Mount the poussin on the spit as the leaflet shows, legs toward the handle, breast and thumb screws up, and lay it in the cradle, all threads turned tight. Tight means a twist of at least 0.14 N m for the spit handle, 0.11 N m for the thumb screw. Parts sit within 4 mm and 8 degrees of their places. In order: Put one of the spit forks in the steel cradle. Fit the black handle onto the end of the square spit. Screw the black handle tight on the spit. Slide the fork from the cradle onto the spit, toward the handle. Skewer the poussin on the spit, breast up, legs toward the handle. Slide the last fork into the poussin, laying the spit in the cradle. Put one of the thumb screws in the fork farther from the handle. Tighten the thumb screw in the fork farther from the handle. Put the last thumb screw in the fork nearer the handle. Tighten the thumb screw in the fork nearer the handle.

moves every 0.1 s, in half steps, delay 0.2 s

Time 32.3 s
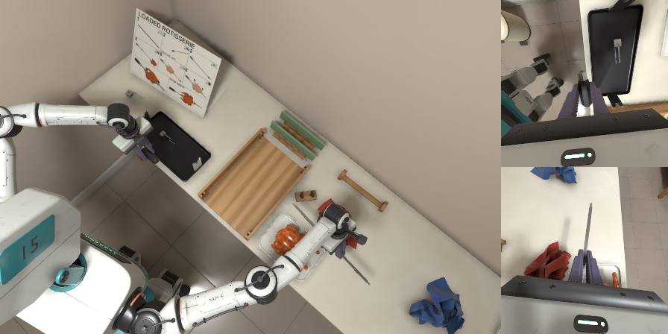C570 R608785271535586463428499431007e528723246 L425781358511599492560500580027e345702347

R501498498 B500500540
B500500530
R501500496 L502500499 B500500519
R501500496502500501500 B500500508
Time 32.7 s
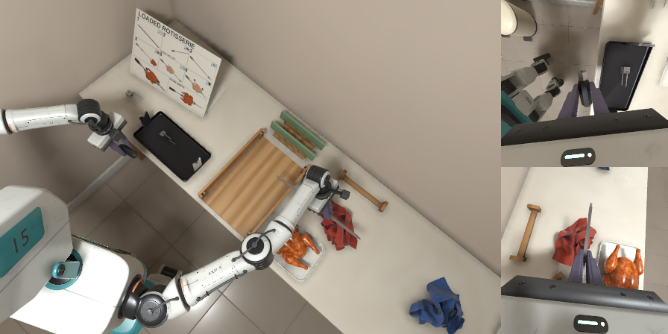C570 R600785304540586469440499420007e525723266 L406781361512599494547500588027e328702337

hold
hold
hold
hold
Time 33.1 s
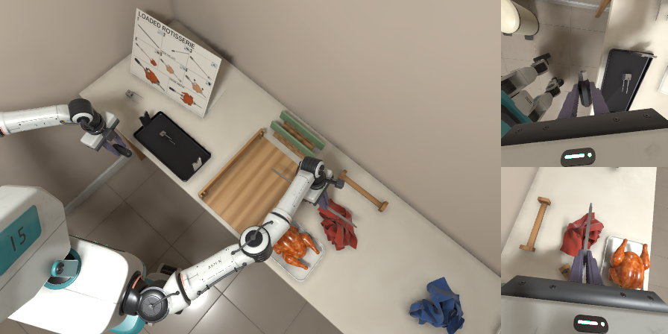C570 R598785310541587471442500418007e525722270 L402781361512599494544500590027e325702335

R482498505499488502500 L493498502502522501500
R462496510499476504500 L486496504502548501500
R445494511500466508500 L480494505504566499500
R431494516499460510500 L475494507504580499500
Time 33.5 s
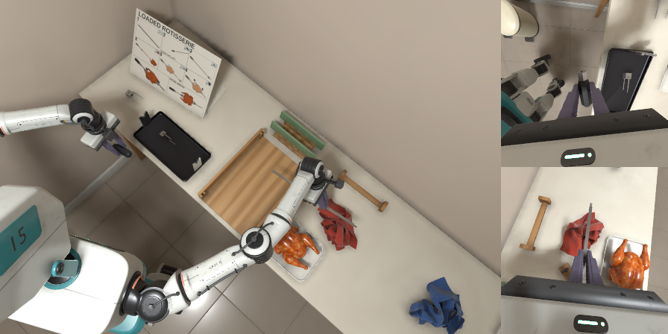C570 R596785311542587472446499416007e526721267 L401781361512599494550499586027e325702335

R424494518497458510500 L473494509506586502500
R424494518497456510500 L474494509506586502500
R427496516497456510500 L475494507506588502500
R426496518497456510500 L474494509504588499500
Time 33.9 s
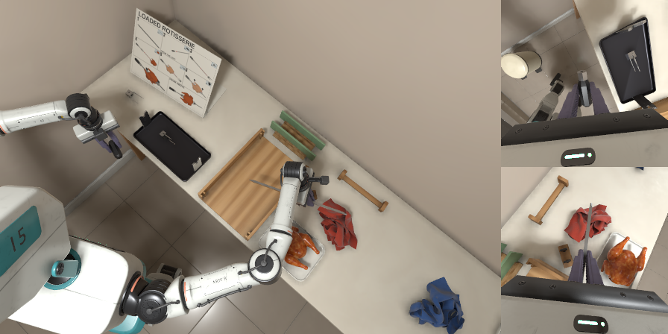C570 R582784314544588484472497404007e531718253 L396780363507599491589497545027e324706336

R424494520497456510500 L474494509502588499500e494504500
R424496518497456512500 L474496509502588501500e496500499
R424496518497456510500 L474494509500588500500
R424496518497456510500 L474492509498588499500
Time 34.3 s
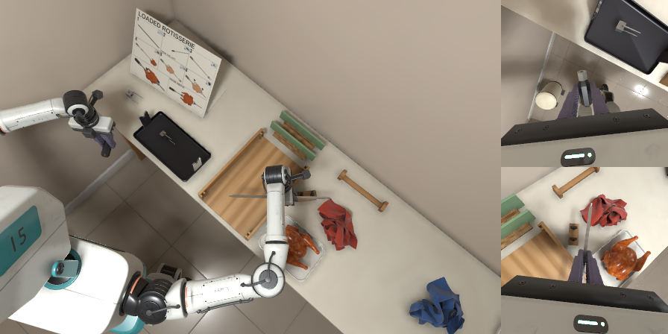C570 R566783318542591497507494400007e533718245 L390779365502600491598497479027e322708337

R424494518495456509500e500494494 L474494509496586499500
R425494516497456510500e499492496 L474494509496586501500
R425494516497456510500e499492498 L473494509494588500500
R425496516497458510500 L475494507494588500500
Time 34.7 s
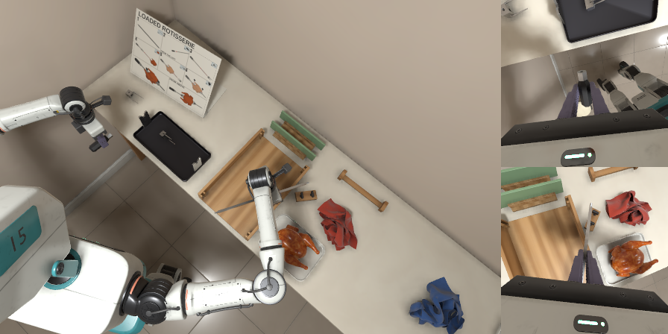C570 R549782322535593508540493409007e533718242 L385777367496600491564496423027e321709337

R423494515498458508500 L474494509494588500500
R421494515498456506500 L477494508493586502500
R422494517498454506500 L496494501496574501500
R422494517499456504500 L514494494496558501500
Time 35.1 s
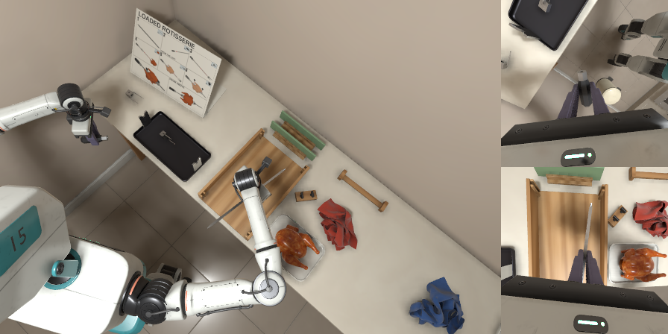C570 R532781326525595516569495427007e533717242 L379776369490599491502492400027e321711337

R423494515502456501500 L526496489498532501500
R423494515505456497500 L531498488e522490502
R422494517506456495500 L519498491
R424492518506456493500e492484521 L507498496501500498500
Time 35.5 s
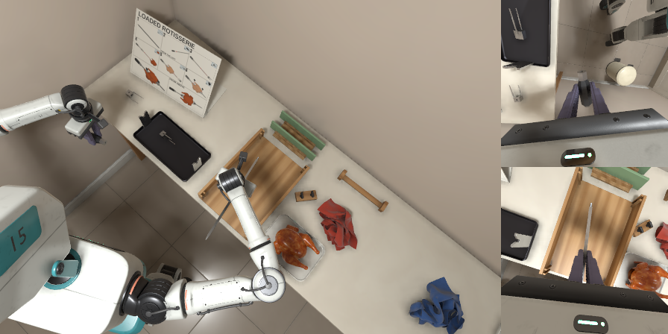C570 R515780330516596524589496455007e532716244 L381775368486599494461488409027e324711338

R424492518509458492500e493484519
R425492516509458490500e491486523
R427492516509458490500 L500500500
R426492518512458489500
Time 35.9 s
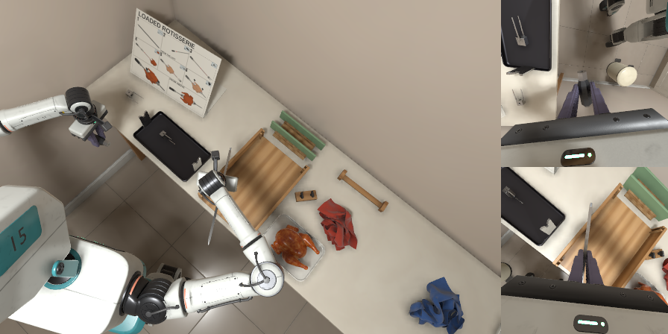C570 R498778334512593534599492487007e531714248 L383775367486599494460489409027e325710338

R426492518513460489500
R427492516512460489500
R425492516512458489500e485484531
R425492516512458487500
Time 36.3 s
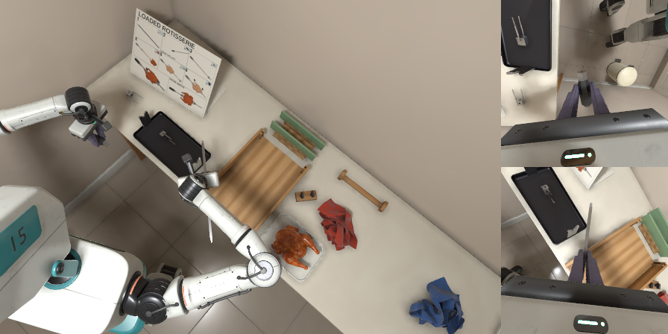C570 R482777338508589545597483518007e529712254 L384775367486599494460489409027e325710338

R425492516512460487500
R423492515512460489500
R425492516512458489500
R425492516514458487500e478486533
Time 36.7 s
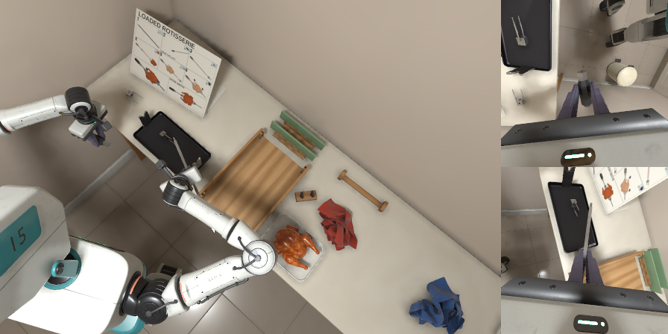C570 R465775342500584554584470545007e525709262 L383775367486599494460489409027e325710338

R423492513514458487500
R423492513512460489500
R423492513512460489500
R427492514512460487500e469490537
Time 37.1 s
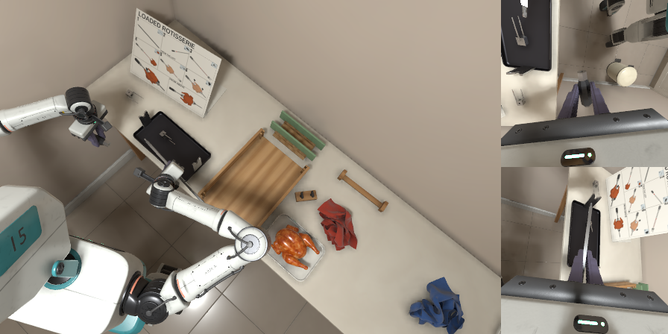C570 R448774345490578561563457565007e520706270 L383775367486599494460489409027e325710338

R437494511510466488500e473488530
R452494507509474492500e479492521
R474496503505486497500
hold
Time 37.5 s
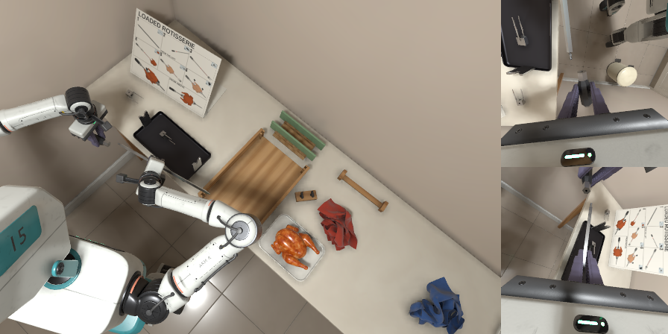C570 R432773348479575563537447576007e514705278 L383775367486599494460489409027e325710338

R500498500
hold
hold
L502498499
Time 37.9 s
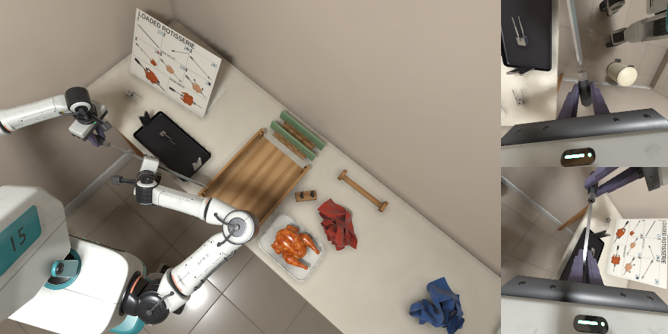C570 R428772349475574563532445577007e513704280 L384775367486599494460489409027e325710338

L505498497499502502500
L507496496
L507498496
L509498496
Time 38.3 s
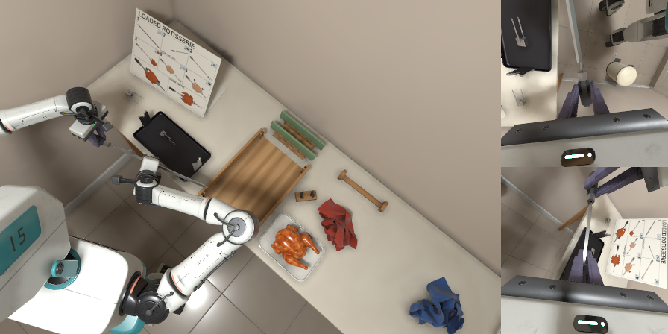C570 R428772349476574563532445577007e513704280 L384775366486599494460488409027e326710338

L509498496
L507498496
R500500500 L506500495
L505500497
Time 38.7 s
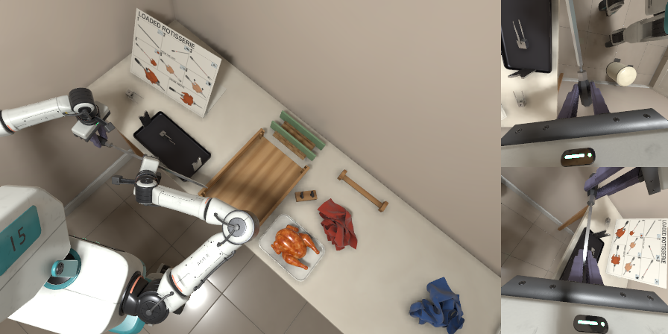C570 R429772349476574563532445577007e513704280 L386774366485599494460488409027e327710338

R498500501501500498500
hold
hold
L501498498
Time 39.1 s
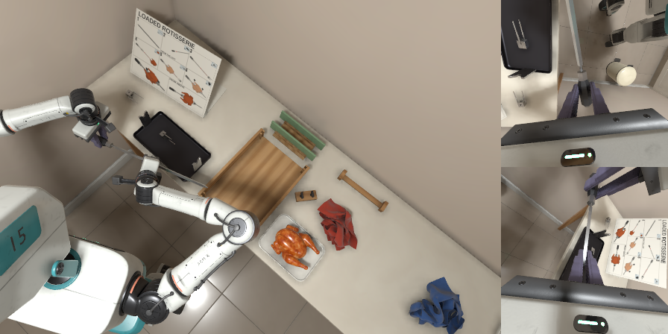C570 R429772349476574563531445577007e513704279 L386774366485599494460488409027e328710338

L496498501
L491498504
L488500505
hold
hold
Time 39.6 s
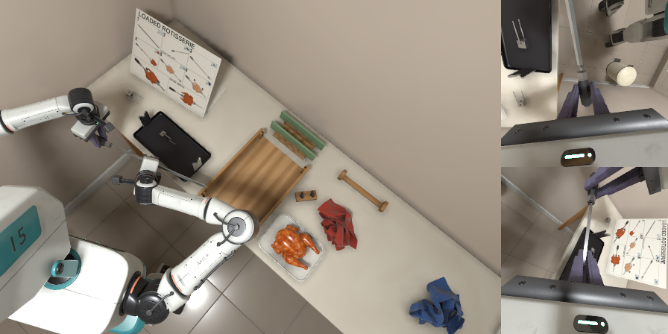C570 R428772349476574563531445577007e513704280 L385774366486599494460488409027e327710338

hold
R501498498 L504500499502498501500
L507500496
L510500495
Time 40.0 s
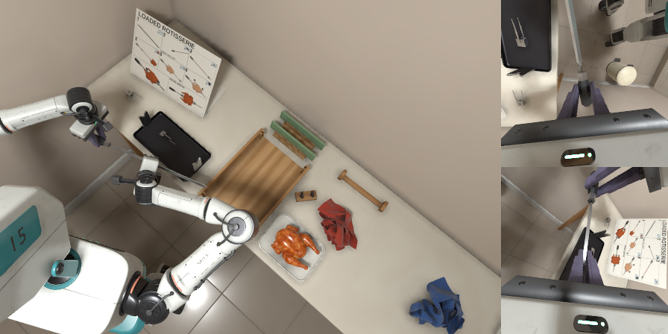C570 R428772349476574563531445577007e513704280 L384774366486599494460488409027e326710338

L509498496
hold
L502500499
hold
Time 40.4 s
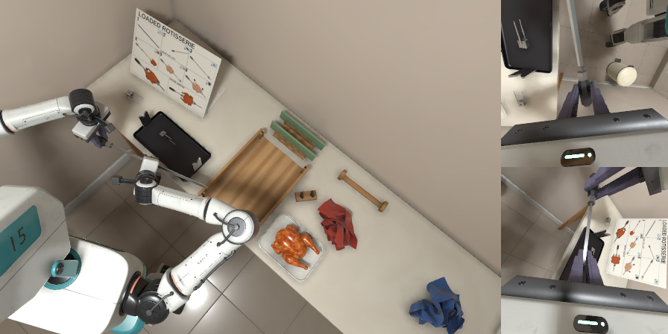C570 R429772349476574563531445577007e513704280 L386774366485599494460489409027e327710338

hold
L502500499
L507500498
L509498496
L507498496
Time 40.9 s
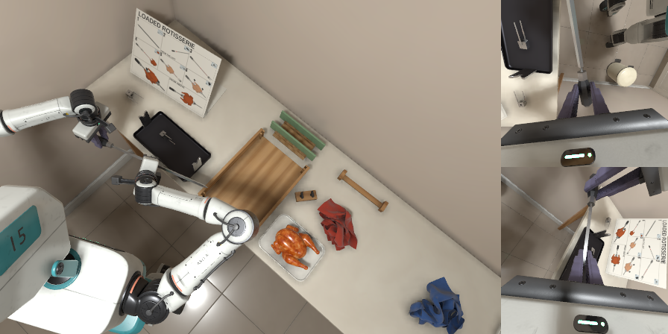C570 R429772349476574563531445577007e513704280 L387774365486599494460489409027e328710338

hold
hold
L499500502512500495500
L501502502524498490500
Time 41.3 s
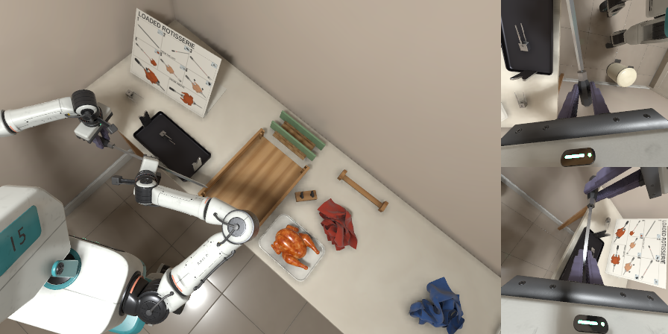C570 R429772349476574563531445577007e513704280 L388774365486599494460489409027e329710339

L499500504535498485500
R498498499500500500500 L499500504545498482500
L499500504547496480500
L501498504545498480500
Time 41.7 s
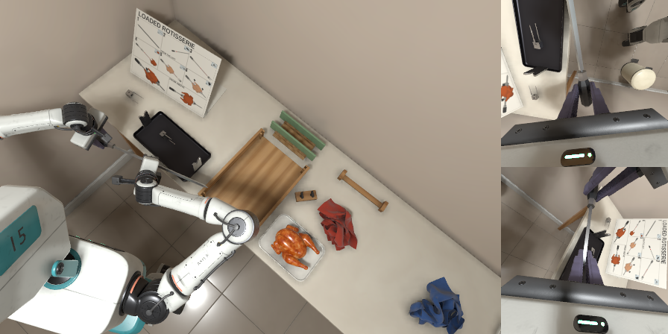C570 R429772349476574563531445577007e513704280 L388774365495599516461512409027e321709336

L501498502538498484500
L499500502526498489500
L497500503514498494500e486498492
L495500503
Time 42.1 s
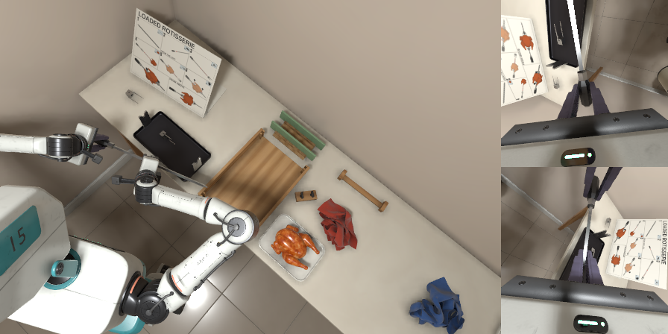C570 R428772349476574562531445578007e513704280 L388774366508588546467546418027e309709332

L493500502
L495500503
hold
hold
L498500501498500499517
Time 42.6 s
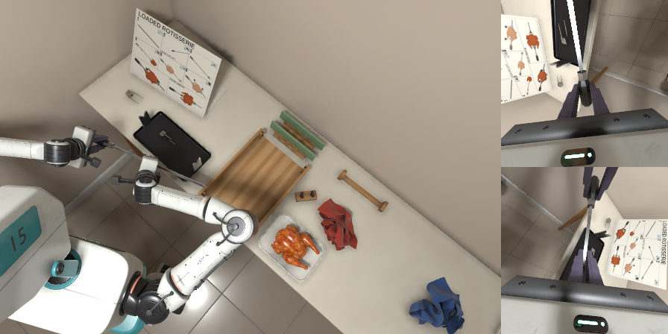C570 R428772349476574563531445577007e512704280 L388774366509586550468550420027e307709331

hold
hold
hold
hold
R502498501
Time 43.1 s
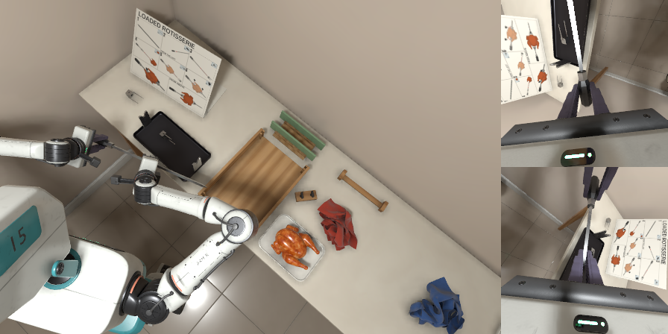C570 R428772349476574563531445577007e512704280 L388774366509586550468550420035e307709331

L500502500
L502504499495506490500
L504504499490514476500
L504504499487522465500
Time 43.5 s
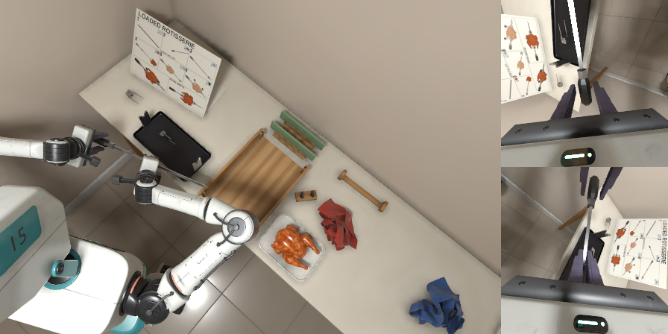C570 R429772349476574562531445577007e513704280 L388774367511587549468549419044e306709331

L509504498484526460500
L511504497483528458500
L509502496482528455500
L507500496482526455500
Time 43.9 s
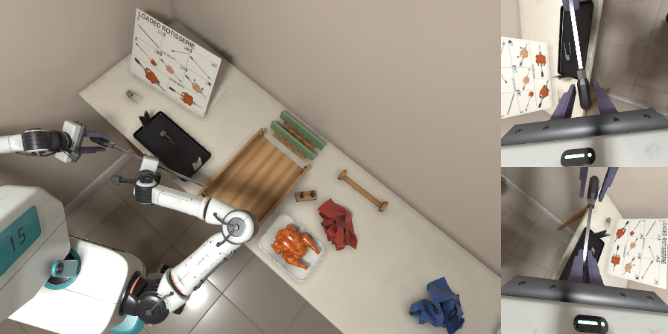C570 R428772349476574563531445577007e513704280 L389775366541585535467549419044e292718323

L507498498484526456500
L507498498484528456500
L506496495484528456497
L504494495484528456500
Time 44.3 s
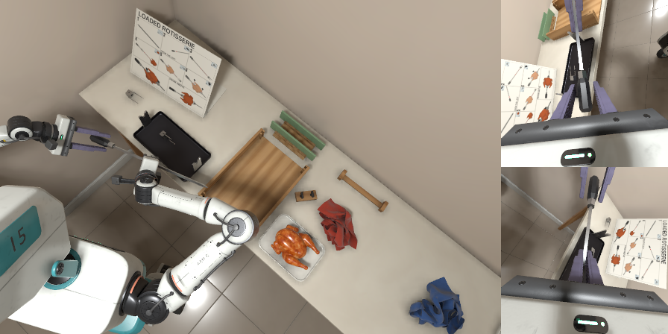C570 R429772349476574563531445577007e513704280 L391776366572569512467549419044e281728315

L502494494484528456500
L502492494482528453500
L502490494482528453500e536544533
L499490496484528454500
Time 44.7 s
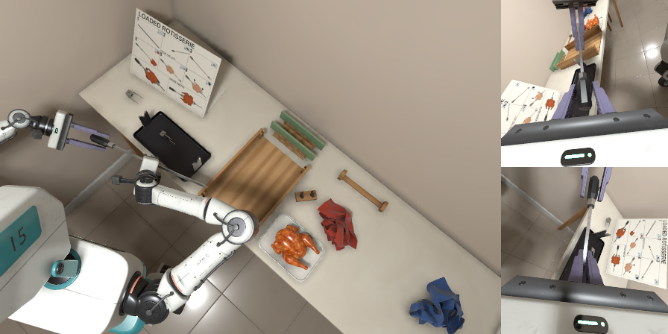C570 R429772349476574563531445577007e513704280 L391775365590541488467549419041e282737315

L497490495486526456500
L497492497486522463500
L496494499489516472500
L499498498494510486500
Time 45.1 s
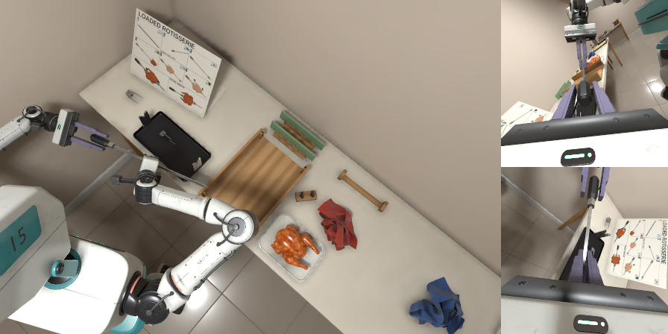C570 R429772349476574563531445577007e513704280 L391773364594506466467550420041e291748322

L499500498497504495500
hold
hold
L504500499501500502500
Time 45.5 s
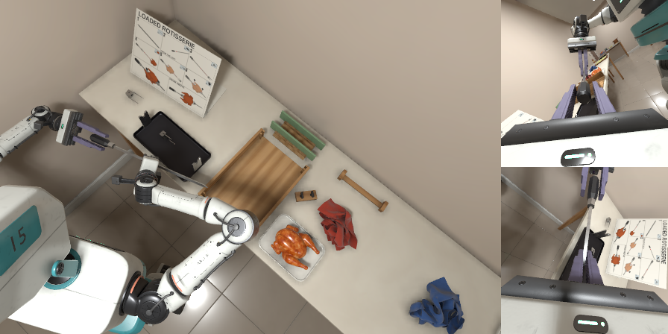C570 R429772349476574563531445577007e513704280 L390772364591495460467550420041e298753326

L508500500501500502460
hold
hold
L500500500
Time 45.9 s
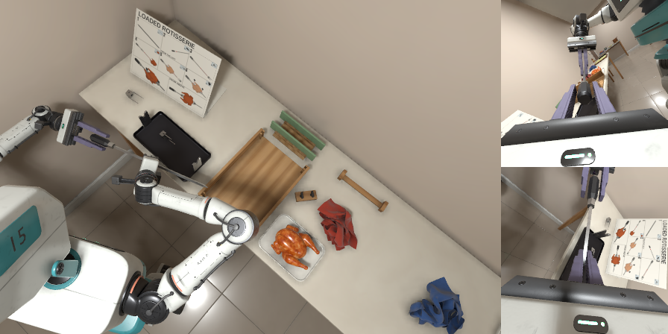C570 R429772349476574563531445577007e513704280 L391772364591496460467550420041e298753326

hold
hold
L500500500500500500512
hold
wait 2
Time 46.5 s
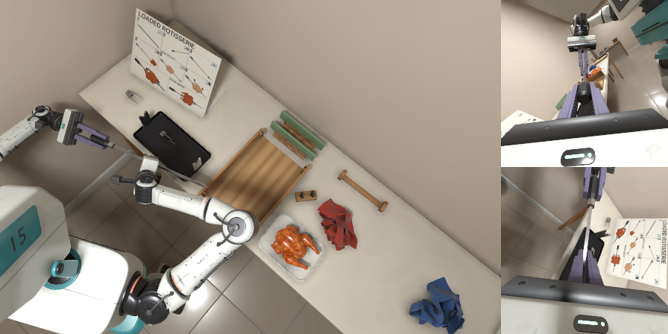C570 R429772349476574563531445577007e513704280 L391772364591496460467550420027e298753326

L500500500498500501500
L500500500476500510500
L500500500452502522500
L501500498426504533500e500482506
